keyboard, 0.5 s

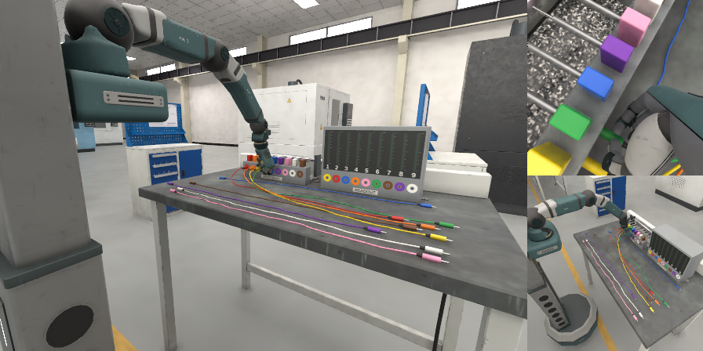R -8 218 1166, -33 74 59, 62 64 -45, 0, tips 15 36 106, 19 56 108, 7 45 63. Base. Camera 260, 0 20 98, 100 0 0

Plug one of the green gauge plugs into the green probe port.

> s6 thumb -6 -21 15 index -5 20 17
